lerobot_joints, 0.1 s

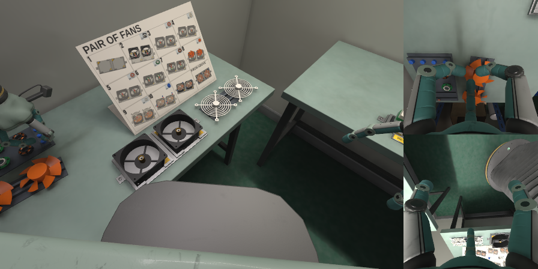R joints 111 80 -91 137 -117 125 91, 297 -355 195, 0 0 -100, -24 97 0, 142, tips 0 -82 147, 71 41 147, -71 41 147. L joints 86 87 -86 113 -125 109 -108, 357 482 101, 0 -1 -100, -16 -99 1, 21, tips 0 18 133, 16 -9 132, -17 -9 132. Torso joints 319. Base. Camera 96 6 543, 57 5 -82, 8 -100 0
{"right_j1.pos": 110.6, "right_j2.pos": 80.2, "right_j3.pos": -91.2, "right_j4.pos": 137.1, "right_j5.pos": -117.4, "right_j6.pos": 124.7, "right_j7.pos": 90.9, "right_grip.pos": 100, "right_thumb_x.pos": 0.0, "right_thumb_y.pos": -81.8, "right_thumb_z.pos": 146.7, "right_index_x.pos": 70.7, "right_index_y.pos": 40.8, "right_index_z.pos": 146.7, "right_middle_x.pos": -70.7, "right_middle_y.pos": 40.8, "right_middle_z.pos": 146.7, "left_j1.pos": 85.5, "left_j2.pos": 86.6, "left_j3.pos": -86.1, "left_j4.pos": 112.9, "left_j5.pos": -125.0, "left_j6.pos": 108.6, "left_j7.pos": -107.6, "left_grip.pos": 15, "left_thumb_x.pos": 0.0, "left_thumb_y.pos": 18.2, "left_thumb_z.pos": 132.5, "left_index_x.pos": 16.3, "left_index_y.pos": -8.9, "left_index_z.pos": 132.2, "left_middle_x.pos": -16.5, "left_middle_y.pos": -9.5, "left_middle_z.pos": 132.5, "t1.pos": 318.7, "forward.pos": 0.0, "left.pos": 0.0, "turn_left.pos": 0.0}

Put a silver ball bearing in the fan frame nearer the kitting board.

{"right_j1.pos": 110.6, "right_j2.pos": 80.2, "right_j3.pos": -91.2, "right_j4.pos": 137.0, "right_j5.pos": -117.4, "right_j6.pos": 124.7, "right_j7.pos": 90.9, "right_grip.pos": 100, "right_thumb_x.pos": 0.0, "right_thumb_y.pos": -81.8, "right_thumb_z.pos": 146.7, "right_index_x.pos": 70.7, "right_index_y.pos": 40.8, "right_index_z.pos": 146.8, "right_middle_x.pos": -70.7, "right_middle_y.pos": 40.8, "right_middle_z.pos": 146.8, "left_j1.pos": 84.5, "left_j2.pos": 92.7, "left_j3.pos": -85.5, "left_j4.pos": 104.4, "left_j5.pos": -124.5, "left_j6.pos": 108.0, "left_j7.pos": -121.9, "left_grip.pos": 15, "left_thumb_x.pos": 0.0, "left_thumb_y.pos": 18.1, "left_thumb_z.pos": 132.5, "left_index_x.pos": 16.2, "left_index_y.pos": -8.4, "left_index_z.pos": 132.2, "left_middle_x.pos": -15.9, "left_middle_y.pos": -8.8, "left_middle_z.pos": 132.5, "t1.pos": 318.7, "forward.pos": 0.1, "left.pos": 0.0, "turn_left.pos": 0.0}
